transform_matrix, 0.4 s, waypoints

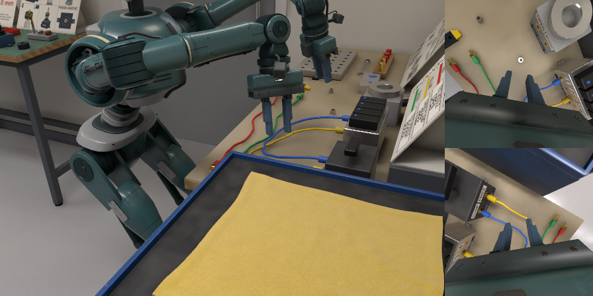R 519 -202 121, 17 -19 -97, -75 -66 0, 31. L 526 154 122, 19 19 -96, 73 -68 1, 31. Base. Camera 798 -1014 547, -40 78 -48, 90 44 -4
right matrix: 0.636 -0.754 0.168 0.519 -0.729 -0.657 -0.192 -0.202 0.255 0.000 -0.967 0.121; gripper: 0.031
left matrix: 0.658 0.729 0.189 0.526 0.704 -0.685 0.188 0.154 0.266 0.010 -0.964 0.122; gripper: 0.031
base: 0.000 0.000 0.000

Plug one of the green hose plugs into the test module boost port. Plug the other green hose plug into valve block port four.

right matrix: 0.271 -0.960 0.068 0.456 -0.928 -0.280 -0.246 -0.223 0.255 0.003 -0.967 0.107
left matrix: 0.310 0.947 0.085 0.470 0.914 -0.321 0.247 0.211 0.261 0.001 -0.965 0.109
